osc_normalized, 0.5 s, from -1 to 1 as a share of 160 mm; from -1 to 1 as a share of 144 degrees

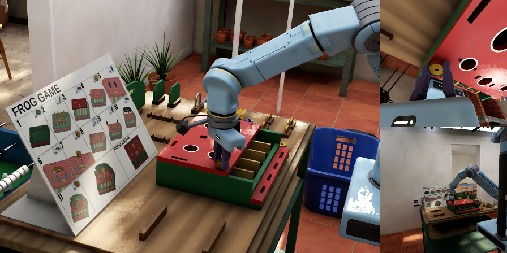R 478 313 112, 0 0 -100, 73 -68 0, 25. Camera 147 1438 730, 31 -85 -42, -93 -36 5

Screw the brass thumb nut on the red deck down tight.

[-0.004, -0.010, 0.000, 0.001, -0.001, -0.054, 0.00]
